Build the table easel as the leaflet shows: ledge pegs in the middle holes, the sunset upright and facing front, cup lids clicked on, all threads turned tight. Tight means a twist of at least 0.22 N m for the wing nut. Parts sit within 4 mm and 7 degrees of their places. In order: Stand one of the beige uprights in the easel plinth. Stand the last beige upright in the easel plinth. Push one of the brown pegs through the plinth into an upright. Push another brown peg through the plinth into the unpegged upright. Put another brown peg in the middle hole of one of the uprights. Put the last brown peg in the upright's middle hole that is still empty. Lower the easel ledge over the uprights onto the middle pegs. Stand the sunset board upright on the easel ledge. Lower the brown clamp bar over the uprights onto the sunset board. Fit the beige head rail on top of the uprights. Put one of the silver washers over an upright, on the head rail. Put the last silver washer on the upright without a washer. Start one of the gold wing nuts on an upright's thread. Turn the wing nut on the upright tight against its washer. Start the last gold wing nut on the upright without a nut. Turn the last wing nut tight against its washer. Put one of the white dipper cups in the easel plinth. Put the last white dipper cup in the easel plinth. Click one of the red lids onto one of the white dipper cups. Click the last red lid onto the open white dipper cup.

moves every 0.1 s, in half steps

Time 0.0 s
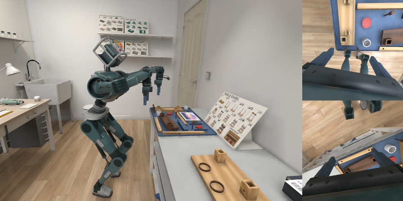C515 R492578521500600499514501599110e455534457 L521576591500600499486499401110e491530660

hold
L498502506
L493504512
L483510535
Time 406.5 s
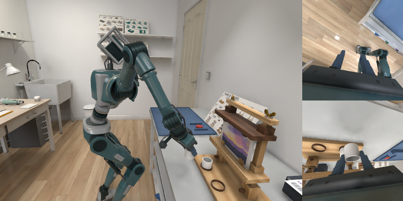C515 R544597395549582529450499587043e480491404 L464584615499600499542500409046e392537639

hold
hold
hold
hold
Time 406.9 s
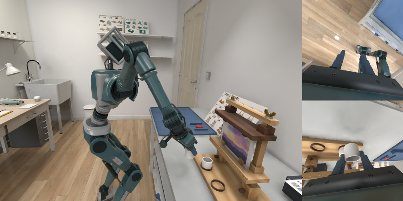C515 R544597396549582529450500587043e480491404 L463584616499600499542500409046e392537639

R504500495
R510502487
R521508471
R532514454500498500500
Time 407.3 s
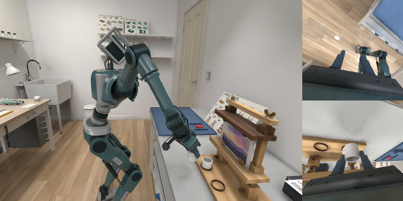C515 R548598391549582529450499586043e483493403 L463584616500600499542499409046e392537639

R543518439
R552520431500498500500
R554520425498498499500
R553518427498498499500
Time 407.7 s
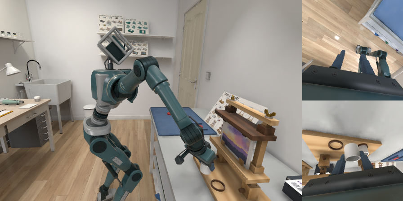C515 R558602376548582530448499585043e491504399 L463584616500600499542499409046e392537639

R546516435498498499500
R539514447
R526510464
R513504480
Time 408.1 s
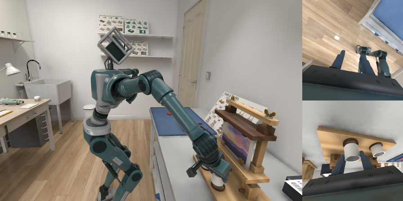C515 R566605366548583530447500585043e496518395 L463584616500600499542499409046e392537639

hold
R501500498
R500500500
hold
R500500500500498500500
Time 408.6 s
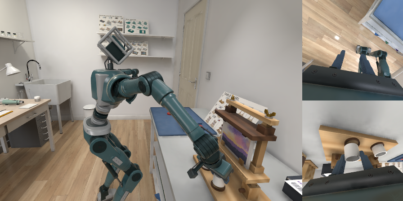C515 R566605366548582530447500585043e496519395 L463584616499600499542500409046e392537639

hold
hold
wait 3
R500500503
hold
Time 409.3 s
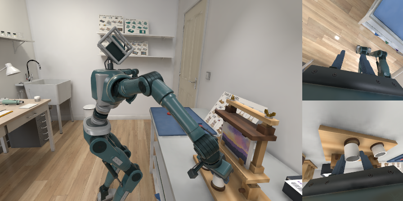C515 R566605366548583530447500584043e496519395 L463584616499600499542500409046e392537639

R502500501
hold
hold
R502502501501500496500
R502506504500500490500
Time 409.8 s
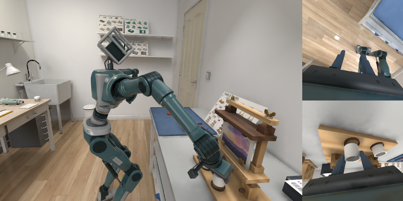C515 R566605366549582530446500584043e496519395 L463584616499600499542499409046e392537639

R501512506501500483500
R502516507502500478500
R501514506501498486500
R500508503
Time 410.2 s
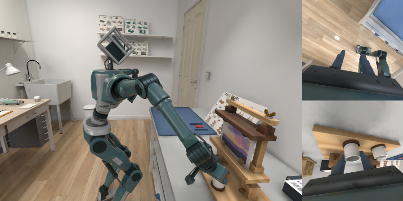C515 R566608367558575532446506584043e493521392 L463584616499600499542500409046e392537639

R500504500501500498500
R497504500
R497502500500500503500
R498502499498500509500
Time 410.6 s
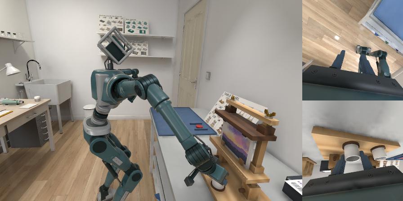C515 R566609368558575532446506584043e493522392 L463584616500600499542500409046e392537639

R501502498499500514500
R503504500499500517500
R504504501499500514500
R503502500500500510500
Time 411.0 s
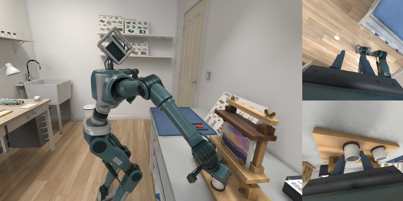C515 R567610367549581531446501584043e496522394 L463584616499600499542500409046e392537639

hold
hold
hold
R502500501
R502502501
